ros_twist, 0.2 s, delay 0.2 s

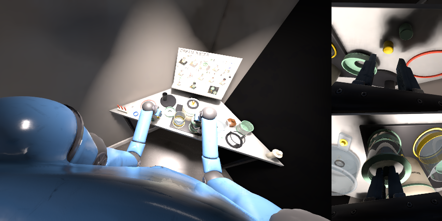R 529 -79 926, 31 6 -95, -16 99 0, 12. L 531 236 861, 40 -7 -91, 18 98 0, 44. Base. Camera 97 22 1625, 53 18 -83, 32 -95 0

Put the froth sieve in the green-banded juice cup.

right_twist: {linear: {x: 0.000, y: 0.000, z: 0.000}, angular: {x: 0.00, y: 0.00, z: 0.00}}
right_gripper: {position: 0.030}
left_twist: {linear: {x: 0.000, y: 0.000, z: 0.000}, angular: {x: 0.00, y: 0.00, z: 0.00}}
left_gripper: {position: 0.044}
cmd_vel: {linear: {x: 0.000, y: 0.000}, angular: {z: 0.00}}
